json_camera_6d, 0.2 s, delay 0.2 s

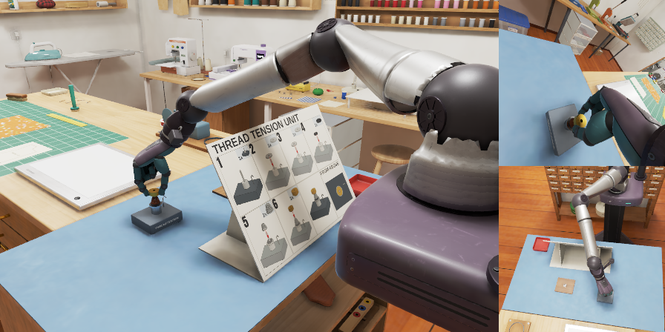R -239 62 1015, 3 92 40, -100 3 0, 12, tips 15 27 124, 15 63 125, 7 45 62, -10 43 56, -22 42 51. Base. Camera 546, -1 -92 -39
{"arm": {"position": [-0.239, 0.062, 1.015], "rotation": [0.015, 0.401, -0.916, -0.999, 0.032, -0.002], "gripper": 0.012, "thumb": [0.015, 0.027, 0.124], "index": [0.015, 0.063, 0.125], "middle": [0.007, 0.045, 0.062], "ring": [-0.010, 0.043, 0.056], "little": [-0.022, 0.042, 0.051]}, "base": [0.000, 0.000, 0.000]}

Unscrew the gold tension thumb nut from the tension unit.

{"arm": {"position": [-0.237, 0.060, 1.016], "rotation": [0.563, 0.316, -0.764, -0.826, 0.230, -0.514], "gripper": 0.012, "thumb": [0.013, 0.026, 0.124], "index": [0.015, 0.065, 0.125], "middle": [0.007, 0.045, 0.063], "ring": [-0.010, 0.043, 0.056], "little": [-0.022, 0.042, 0.051]}, "base": [0.000, 0.000, 0.000]}
